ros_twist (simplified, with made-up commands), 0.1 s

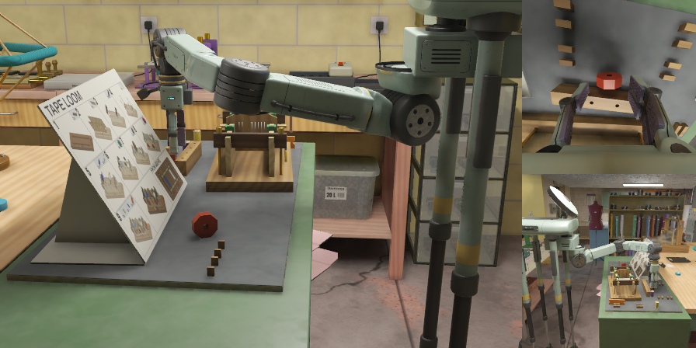R 759 -161 925, 0 0 -100, 14 -99 0, 66. Base. Camera 400 1306 1306, 9 -95 -29, -100 -10 0

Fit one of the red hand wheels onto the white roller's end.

twist: {linear: {x: 0.001, y: -0.002, z: -0.061}, angular: {x: 0.00, y: 0.00, z: 0.00}}
gripper: {position: 0.066}
cmd_vel: {linear: {x: 0.000, y: 0.000}, angular: {z: 0.00}}
